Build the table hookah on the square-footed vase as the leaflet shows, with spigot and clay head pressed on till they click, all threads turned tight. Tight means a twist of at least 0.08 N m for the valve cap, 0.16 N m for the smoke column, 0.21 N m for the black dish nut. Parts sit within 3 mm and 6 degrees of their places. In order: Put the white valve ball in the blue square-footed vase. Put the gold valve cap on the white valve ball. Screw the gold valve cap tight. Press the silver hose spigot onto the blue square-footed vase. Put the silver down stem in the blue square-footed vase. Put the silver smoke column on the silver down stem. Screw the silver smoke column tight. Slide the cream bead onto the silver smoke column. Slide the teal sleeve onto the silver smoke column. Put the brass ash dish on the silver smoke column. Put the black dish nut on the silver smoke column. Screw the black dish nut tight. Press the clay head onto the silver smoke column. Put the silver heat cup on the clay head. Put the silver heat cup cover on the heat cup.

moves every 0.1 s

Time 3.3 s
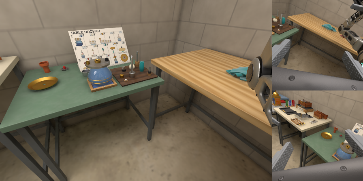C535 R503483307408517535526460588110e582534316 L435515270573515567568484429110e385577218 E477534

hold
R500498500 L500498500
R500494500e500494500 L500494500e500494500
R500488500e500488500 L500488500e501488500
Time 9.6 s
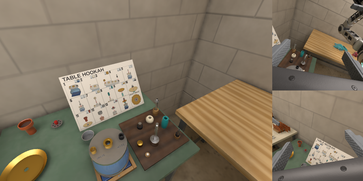C538 R517481305415517551541460582110e597532300 L443514281584515553555484418110e386575239 E487538

E563524
hold
hold
hold
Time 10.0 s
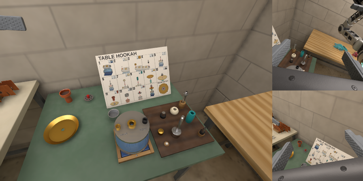C543 R534480300428517567558460571110e610530279 L456512292593515534536484408110e391573263 E500543

hold
hold
hold
R500502501 L499501501
R500512504497501500500 L494504504
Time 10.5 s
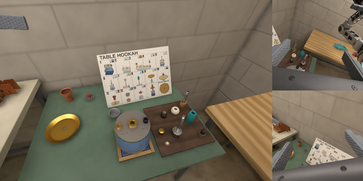C543 R534480300428517568558460571110e610531278 L456512293593515534536484408110e391574264 E500543

R499524508495502500500 L487510507499498502500
R499536516492502499500 L481520511498494508500
R499545522490503499500 L477530515497490513500
R499549526489503499500 L473538517496488515500
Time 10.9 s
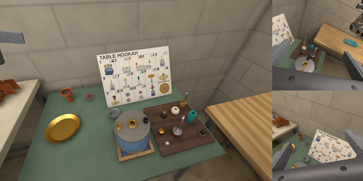C543 R533497307431526568561469573110e612540275 L447522298586528542547487413110e390576259 E500543

R499550528489503499460 L470542518496488516500
R499550528489504499460 L470542518496488515500
R498551527489504499460e497528491 L471540517496489514500e495505475
R497553524489504499460 L474536515496490513500e492500473
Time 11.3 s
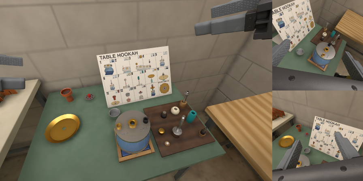C543 R533519319435538566564480574070e612552270 L435540305570547553563494422110e388579248 E500543

R496554521490503499460 L477531513497491512500e494500478
R495555516490503499460 L481524510498493509500
R495556512489504499460 L485518508498495507500
R494556507489504499473 L491510505499497504500
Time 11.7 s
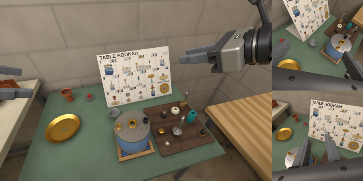C543 R530543326439549562567491573026e611563265 L427549310559557557570500429110e387579241 E500543

R494557502490503499500
R494557497491503499500
R494557492492503499500
R493555489495502499500
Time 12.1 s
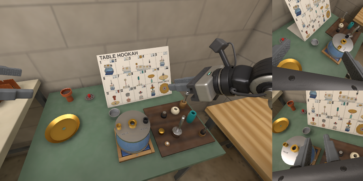C543 R528564325441556558570499571026e610571257 L427550310558557558570500429110e387580241 E500543

R494554486
R496550484
R498546484
R500539486
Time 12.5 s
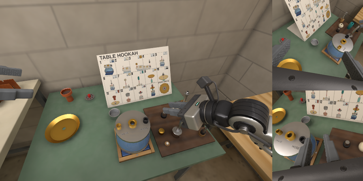C543 R526588318442557558570500571026e610578242 L427549310558557558570500429110e387580241 E500543

R502531488
R503517493
hold
R500500500 L500501500
